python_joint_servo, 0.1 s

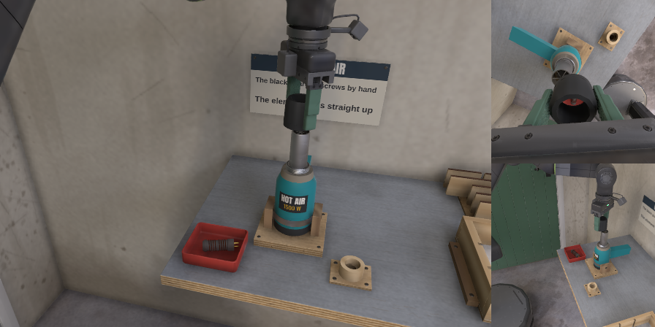R joints 41 55 39 0 86 -144, 529 -500 278, 0 0 -100, -98 -22 0, 57. Torso joints 471. Camera -99 -324 539, 87 -11 -49, -12 -99 1
arm.servo_j([0.722, 0.966, 0.672, -0.001, 1.505, -2.514])
arm.gripper.move(0.057)
torso.move(0.471)

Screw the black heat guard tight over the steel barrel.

arm.servo_j([0.713, 1.024, 0.577, 0.000, 1.541, -2.520])
arm.gripper.move(0.046)
